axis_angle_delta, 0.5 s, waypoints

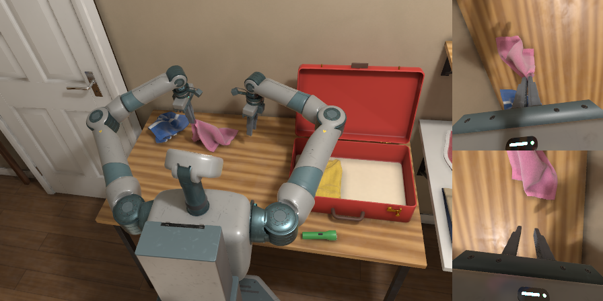R 653 -81 882, 1 13 -99, 96 -29 -3, 34. L 649 182 941, 14 -3 -99, -98 16 -14, 4. Base. Camera -574 -287 2050, 67 18 -72, 15 -98 -11

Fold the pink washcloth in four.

right position: -2.8 10.5 -3.7; rotation: 0.66 0.48 -0.58 0.8; gripper: 2.5
left position: 0.0 0.2 -0.2; rotation: -0.99 0.16 -0.04 8.1; gripper: 0.2
base: 0.0 0.0 0.0
